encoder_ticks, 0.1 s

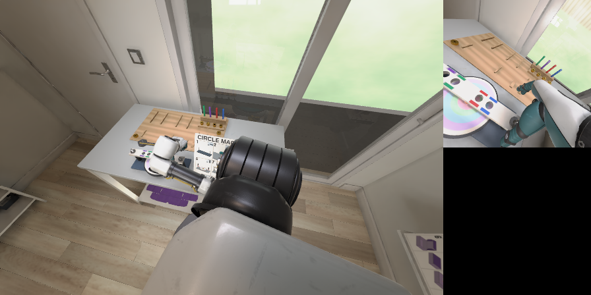R joints 0 12 109 -21 -91 73, 398 -377 930, 12 4 -99, 30 -95 -1, 96, tips 15 -13 123, 23 106 124, 6 106 125, -10 40 66, -21 39 60. Torso joints 455. Base. Head -67 53. Camera 19 -72 1549, 23 -55 -80, -92 -39 0
2047,2185,3286,1807,1010,2876,96,15,-13,123,23,106,124,6,106,125,-10,40,66,-21,39,60,455,0,0,2048,1285,2652

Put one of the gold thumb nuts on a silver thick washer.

2104,2211,3240,1844,1018,2846,75,15,4,124,23,94,125,6,94,125,-10,40,65,-21,39,60,455,0,0,2048,1286,2652
